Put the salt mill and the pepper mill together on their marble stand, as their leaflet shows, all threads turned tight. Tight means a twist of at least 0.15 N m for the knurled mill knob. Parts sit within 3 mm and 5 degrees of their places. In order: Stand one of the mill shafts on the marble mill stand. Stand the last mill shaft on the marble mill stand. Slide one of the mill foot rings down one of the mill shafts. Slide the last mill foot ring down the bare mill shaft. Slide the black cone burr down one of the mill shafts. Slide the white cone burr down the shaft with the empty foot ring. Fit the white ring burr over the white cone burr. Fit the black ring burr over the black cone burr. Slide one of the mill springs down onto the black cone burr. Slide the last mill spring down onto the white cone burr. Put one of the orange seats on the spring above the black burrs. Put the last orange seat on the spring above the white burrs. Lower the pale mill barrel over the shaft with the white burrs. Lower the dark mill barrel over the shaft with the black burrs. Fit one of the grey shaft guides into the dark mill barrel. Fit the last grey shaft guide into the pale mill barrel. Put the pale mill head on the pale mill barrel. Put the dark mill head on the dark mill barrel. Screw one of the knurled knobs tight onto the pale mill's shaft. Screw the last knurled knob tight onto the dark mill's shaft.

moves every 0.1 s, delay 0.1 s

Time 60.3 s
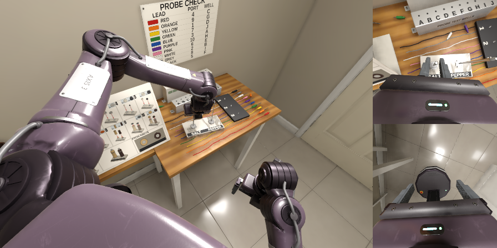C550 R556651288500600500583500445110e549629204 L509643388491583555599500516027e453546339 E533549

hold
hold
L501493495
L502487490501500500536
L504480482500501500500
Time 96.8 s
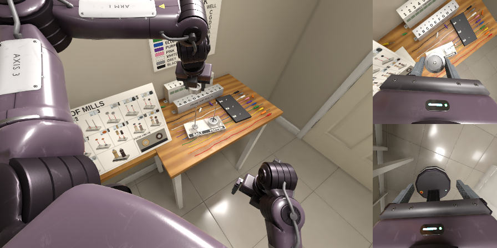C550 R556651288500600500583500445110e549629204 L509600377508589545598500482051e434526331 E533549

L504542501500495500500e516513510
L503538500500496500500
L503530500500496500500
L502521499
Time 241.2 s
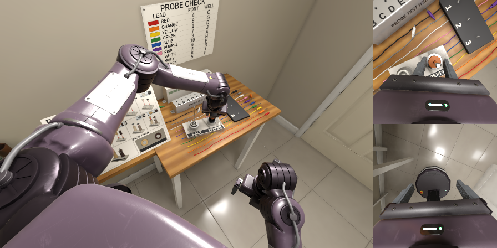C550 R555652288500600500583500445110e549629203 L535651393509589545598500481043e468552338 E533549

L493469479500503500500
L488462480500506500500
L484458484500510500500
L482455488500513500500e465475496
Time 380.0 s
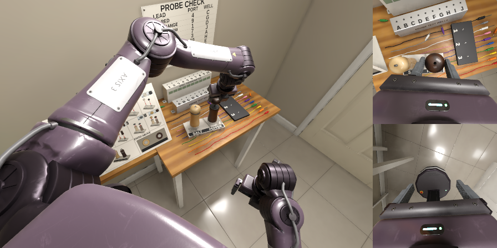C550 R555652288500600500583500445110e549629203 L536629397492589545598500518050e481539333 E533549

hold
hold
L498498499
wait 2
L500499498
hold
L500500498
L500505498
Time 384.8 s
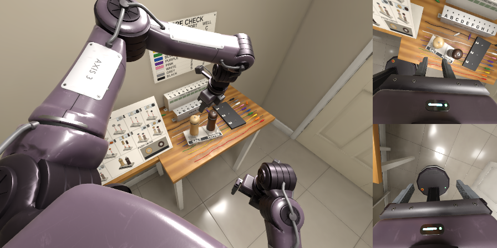C550 R555652288500600500583500445110e549629203 L518619371478596520567500575036e467527333 E533549

L487486477497485497500e488484495
L490489483498488498500e490489496
L493492488499492499500e494493497
L496495492499495499500e498494497
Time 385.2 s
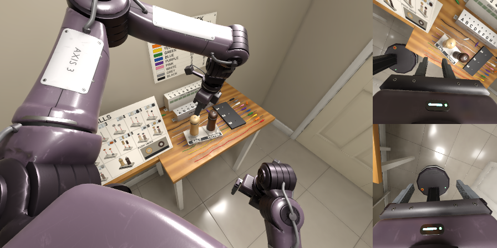C550 R555652288500600500583500445110e549629203 L513613363479597512550500587036e461521332 E533549

L498497495499497499500e500495498
L499498497e502497499
hold
L500499498
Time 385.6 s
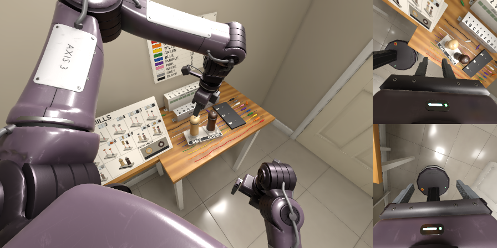C550 R555652288500600500583500445110e549629203 L511613361479597511546500589036e460519331 E533549

hold
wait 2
B499501503
B496505511
B492510523
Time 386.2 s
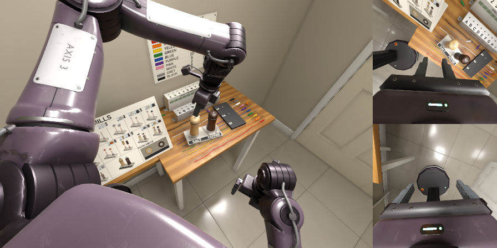C550 R555652288500600500583500445110e548629203 L511613361479597511546500589036e458519331 E533549

B487514535
B483518547
B480522556
B477525563
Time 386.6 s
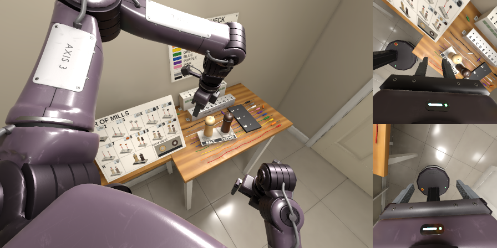C550 R555652288500600500583500445110e547629204 L511613361479597511546500589036e454519330 E533549

B474527569
B472528573
B472529576
B472529576
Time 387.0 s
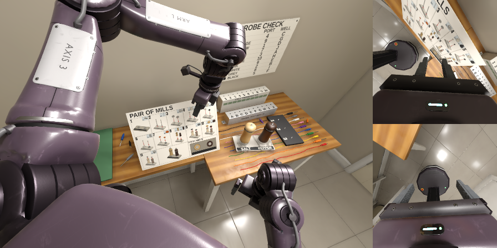C550 R555652288500600500583500445110e547629204 L511613361479597510546500589036e454519329 E533549

B473528573
B474527568
B477524562
B480521555
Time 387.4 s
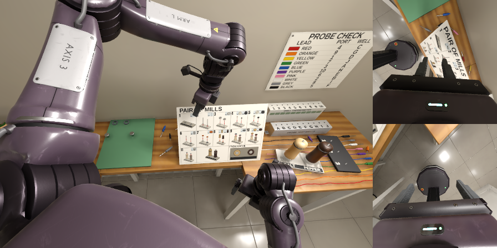C550 R556652288500600500583500445110e549629204 L512613361480597510546500589036e457519329 E533549

B484517545
B488513534
B493509522
B497504510
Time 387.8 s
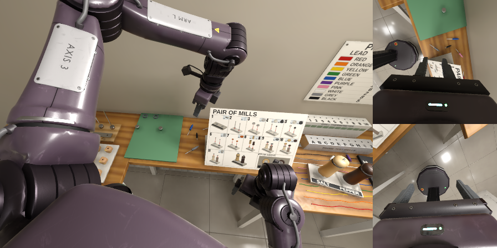C550 R556652288500600500583500445110e550629204 L513613361480597511546500589036e461519331 E533549

hold
hold
hold
hold
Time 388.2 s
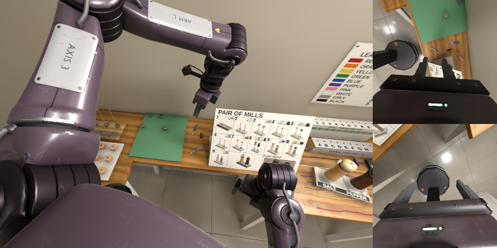C550 R556652288500600500583500445110e549629203 L512613361479597511546500589036e460519331 E533549

hold
hold
hold
hold
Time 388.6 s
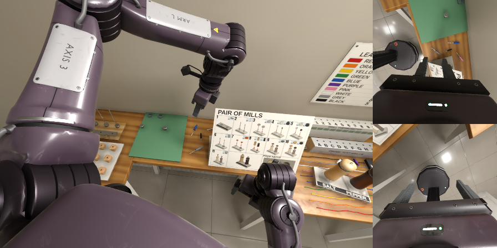C550 R556652288500600500583500445110e550629203 L512613361480597511546500589036e461519331 E533549

hold
L497504501500498500500
L491510505500495499500
L484520511499491498500
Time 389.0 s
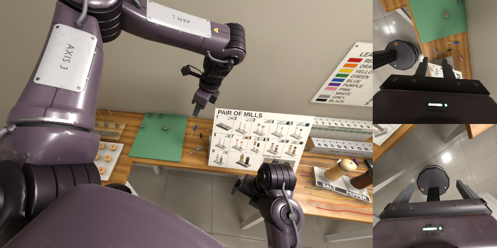C550 R555652288500600500583500445110e549629203 L510614362479597510544500590036e459521332 E533549

L479528516499488497500
L476533519499486496500
L474535520499484496500
L474536521500484496500
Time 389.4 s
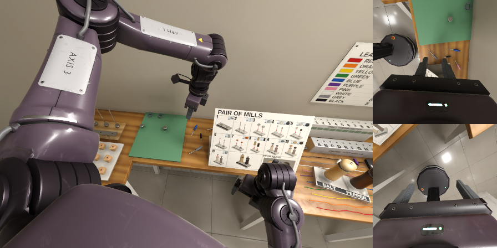C550 R555652288500600500583500445110e549629203 L501627370483598504526500597036e452530335 E533549

L474536520500484496500
L474536520500484496500e487530506
L475535521501484496500e486535505
L474536521501484496500e486535503
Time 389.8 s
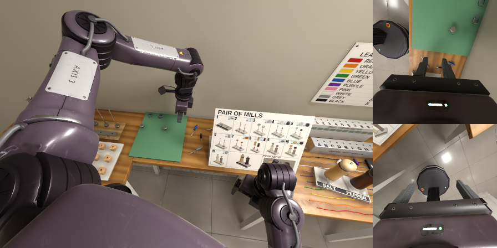C550 R555652288500600500583500445110e549629203 L490644380488599500501500600036e446543338 E533549

L474536521501485495500e492532501
L474536522501485496500e498529502
Re500499502 L475535521501484496500e502527501
L477531519502485496500
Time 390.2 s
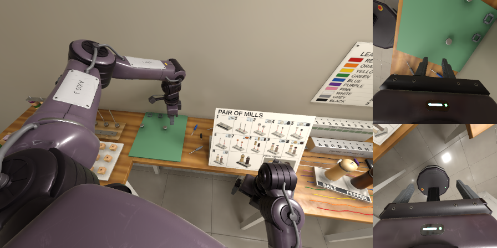C550 R556651288500600500583500445110e550628203 L479660390495600498477500597036e444555338 E533549

L480527517502487497500
L485521512501491498500
L490514508502494498500
L494508505502496499500
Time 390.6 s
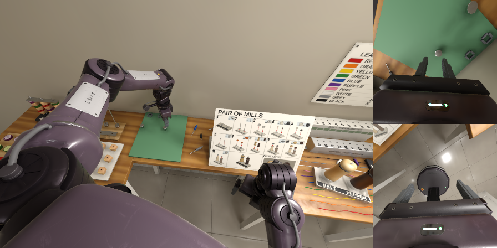C550 R556652288500600500583500445110e550629203 L470672397499600499461500592036e445564338 E533549

L496503502
L499500499500499499500
L500500498
hold
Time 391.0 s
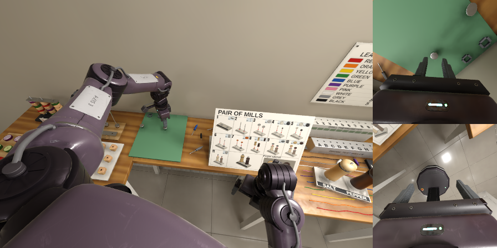C550 R556652288500600500583500445110e549629203 L469674399500600500458500591036e446565338 E533549

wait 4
L501498498
hold
L501498497
hold
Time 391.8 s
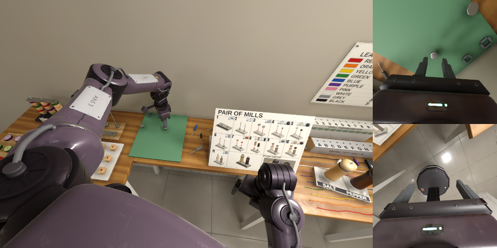C550 R556652288500600500583500445110e550629203 L469674399500600500458500591036e446565338 E533549

hold
hold
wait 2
L500504498
L500510498
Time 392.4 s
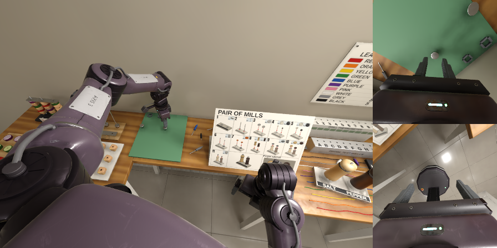C550 R556652288500600500583500445110e550629203 L469675399500600500458500591036e446566338 E533549

L500516498500500501500
L500520498
L501518498
L500513498501500500479
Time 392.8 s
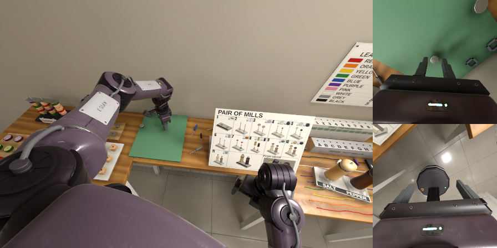C550 R556652288500600500583500445110e549629203 L469683398499600500458500591036e452572337 E533549

L499507498
L499504498
L500501498
hold
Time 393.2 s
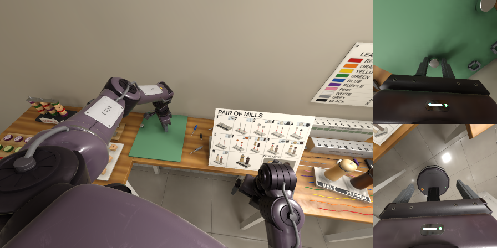C550 R556652288500600500583500445110e550629203 L469686399500600500458500591024e453575336 E533549

hold
hold
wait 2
L500491498
L501482498
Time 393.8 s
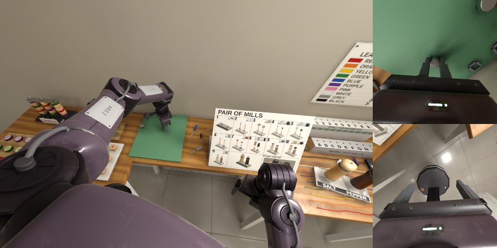C550 R556652288500600500583500445110e549629203 L469685399500600500458499591024e452574336 E533549

L504473497500499500500
L510467494500497500500
L520464490500495500500e493476504
L528463486500493500500
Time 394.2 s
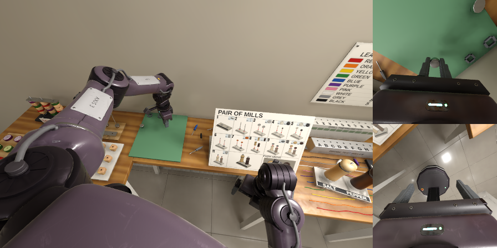C550 R556652288500600500583500445110e550629203 L474672397500600501454499589024e446564338 E533549

L532462481500491500500
L531462476499491500500
L528464470499492500500
L525465465499492500500
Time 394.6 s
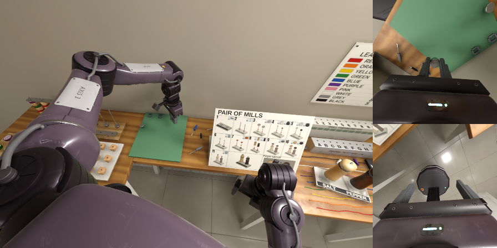C550 R556652288500600500583500445110e549629203 L487656387500600501443499582024e440555338 E533549

L522467461500492500500
L520469459500493500500e492486497
L518471456499493500500e496481498
L517472455499493500500e499479498
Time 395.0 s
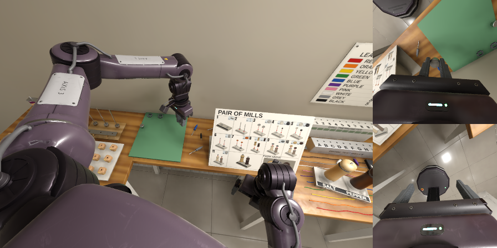C550 R556653288500600500583500445110e550629203 L496643370500600501433499575024e435549336 E533549

L514475457499494500500e498479497
L511478461499495500500e500479497
L508483469499496500500e501485498
L506489477
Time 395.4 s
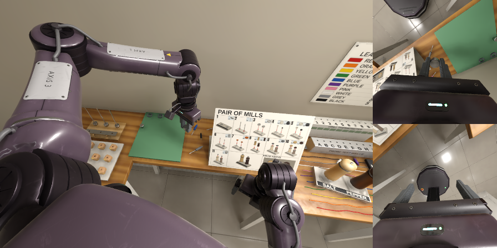C550 R556652288500600500583500445110e549629203 L501633354500600501428500569024e434540335 E533549

L504493485500499500500
L503495492500499500500
hold
hold
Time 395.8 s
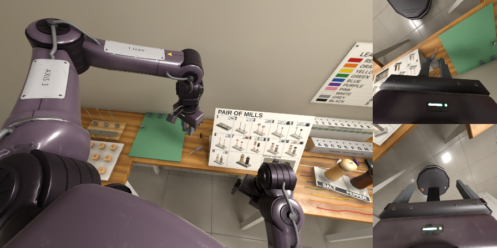C550 R556652288500600500583500445110e549629203 L502631350500600500427500568024e434539335 E533549

hold
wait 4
B501498498
B505491491
B511482480
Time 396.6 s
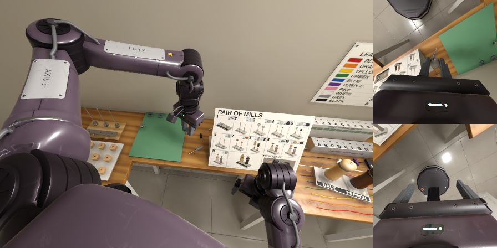C550 R556652288500600500583500445110e551629203 L502631350500600500427500568024e436539335 E533549

L505500498 B516472470
B520463461
B523455454
B526450448
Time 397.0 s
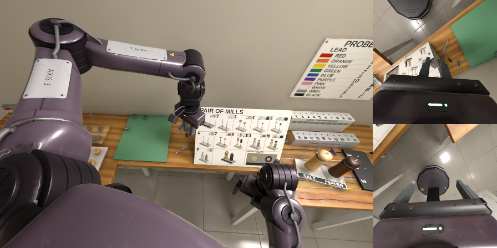C550 R557652288500600500583500445110e553629201 L504631350500600500427500568024e442539335 E533549

B528446443
L498498498 B529443440
B530442439
B529443441
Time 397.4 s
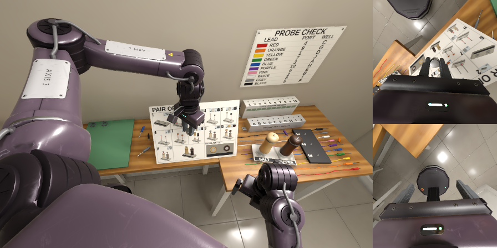C550 R556652288500600500583500445110e553629201 L503631350500600500427500568024e441539336 E533549

B528446443
B526450448
B524456453
B520463461
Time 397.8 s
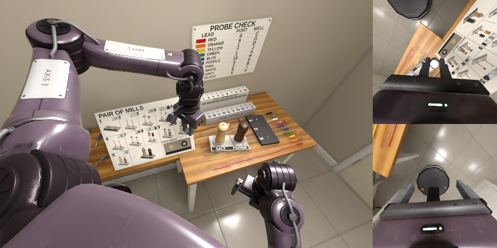C550 R555652288500600500583500445110e550629202 L501631350499600500427500568024e437539335 E533549

B515472470
B510481479
B505491490
hold
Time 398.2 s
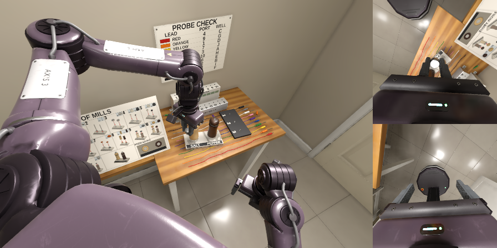C550 R554652288500600500583500445110e548629203 L501631350499600500427499568024e432539335 E533549

hold
hold
hold
hold
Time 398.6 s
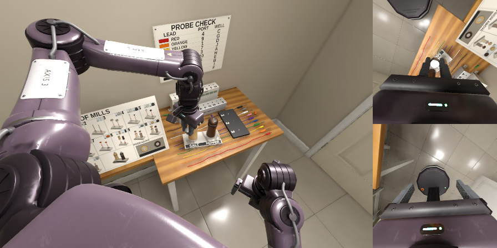C550 R556652288500600500583500445110e550629203 L502631350500600500427500568024e435539335 E533549

hold
hold
hold
hold
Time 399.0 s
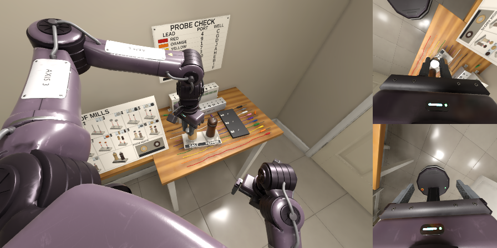C550 R555652288500600500583500445110e549629203 L502631350500600500427500568024e434539335 E533549

L500499500
L502501505500498500500
L504504512500496500500
L507507523500492500500
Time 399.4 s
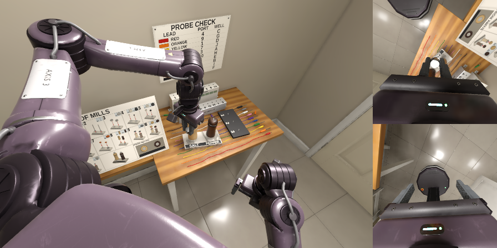C550 R556652288500600500583500445110e550629203 L503632352500600500425500567024e436540336 E533549

L508510534500489500500
L510513542501487500500
L510514544501486500500
L509512540501487500500e532507505
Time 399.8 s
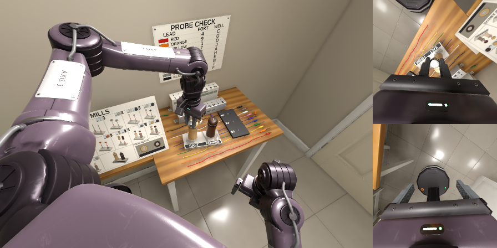C550 R556652288500600500583500445110e550629203 L507637368500600499415500553024e446544338 E533549

L508511533501489500500
L507508524501492500500
L504506515501494500500
L502503508
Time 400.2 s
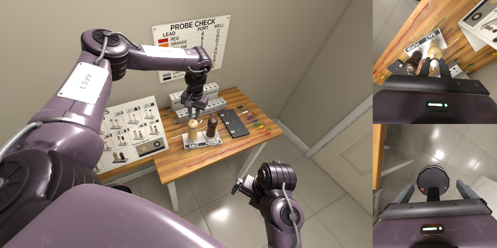C550 R555652288500600500583500445110e549629203 L510642382500600500408500539024e455546339 E533549

L501502503
L500500500500499500500
hold
hold
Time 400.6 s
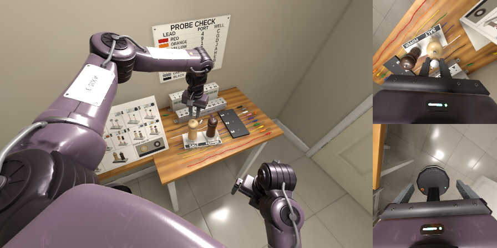C550 R555652288500600500583500445110e549629203 L510643384500600500407500537024e457547339 E533549

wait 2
L500500497
L500500495
L499500494
L499500494
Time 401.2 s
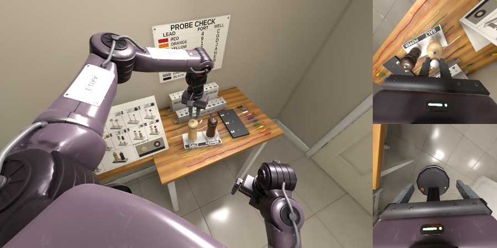C550 R555652288500600500583500445110e549629203 L510644383500600500407500537024e456547339 E533549

L499501494
L499501493
L499501493
L499502494
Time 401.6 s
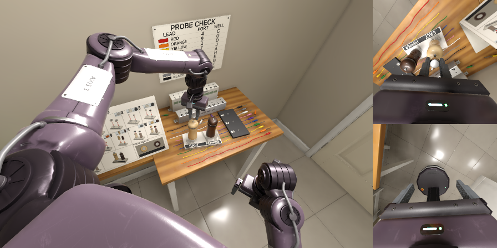C550 R555652288500600500583500445110e549629203 L509644381500600500407500537024e454548339 E533549

L499503496
L499503497
L500503498
L500503498
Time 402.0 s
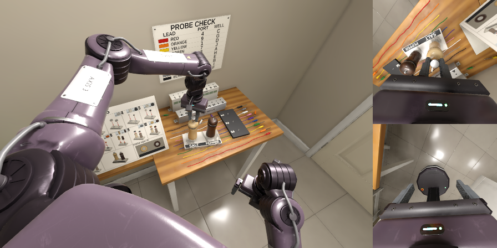C550 R555652288500600500583500445110e549629203 L509646380500600500407500537024e454549339 E533549

L500502498
hold
hold
L500500499500512500500
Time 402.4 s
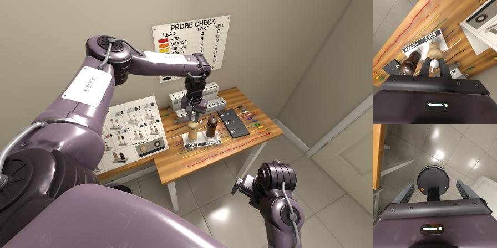C550 R555652288500600500583500445110e549629203 L509647380500600500407500537024e454549339 E533549

L500500499500527500500
L500501498500540500500e506490499
L500501498501549500500e505492499
L500501498500553500500
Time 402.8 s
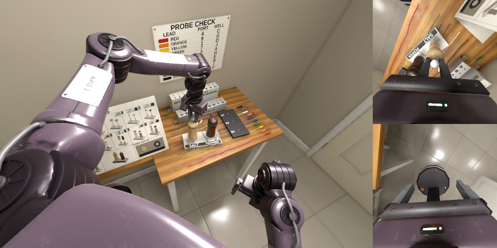C550 R556652288500600500583500445110e549629204 L509646380500600500433500574024e455545339 E533549

L500501499500554500500e502503501
L500501499500554500500e501506501
L499501498500553500500
L499501498500553500500e503502500
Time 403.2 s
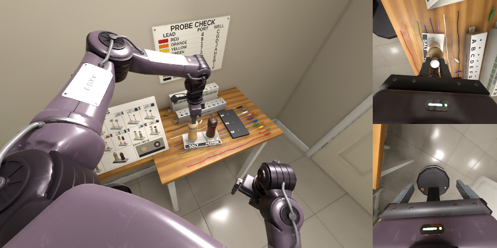C550 R556652288500600500583500445110e549629203 L509647380500600500508500600024e455545339 E533549

L500501498500554500500
L500501499500554500500e503502500
L500501498501554500500e502504500
Re500498501 L500501498501553500500e503503501
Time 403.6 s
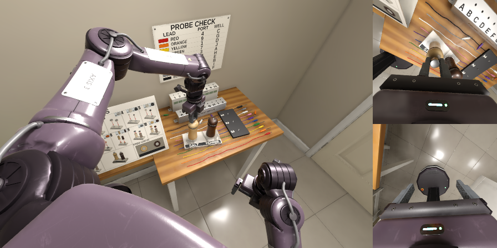C550 R555651288500600500583500445110e549629204 L509646380500600500578500563024e455545339 E533549

L500501499500553500500e502504501
L500501499500554500500
L500501498501554500500e503501500
L500501498501554500500e503502500
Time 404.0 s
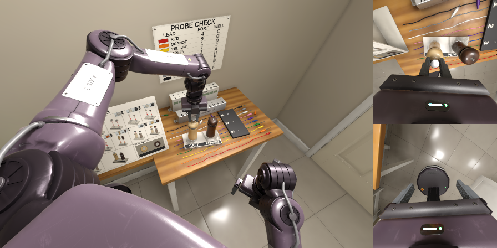C550 R556652288500600500583500445110e549629203 L509647380500600500599500486024e455546339 E533549

L500501498500553500500e503501500
L500501499500553500500e503502500
L500501499500553500500e503502500
L500501498500554500500e502504501
